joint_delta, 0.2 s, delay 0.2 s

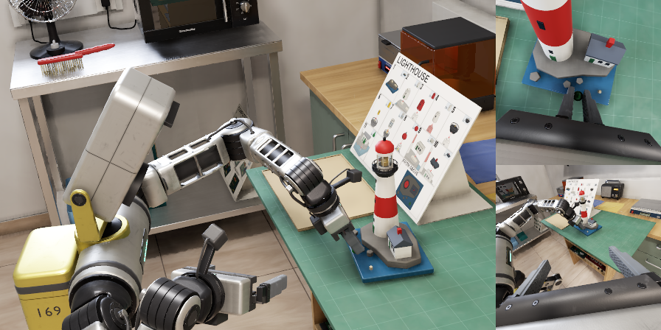R joints 29 75 33 115 -48 89 -15, 304 -285 278, 43 80 -42, 89 -46 5, 110. L joints 100 29 -89 98 -108 87 75, 535 101 51, 47 5 -88, 11 -99 0, 17. Torso joints 224. Base. Camera 334 -1180 927, 0 89 -46, 99 -5 -10

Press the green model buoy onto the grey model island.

L499494500495497498502483 B500500500
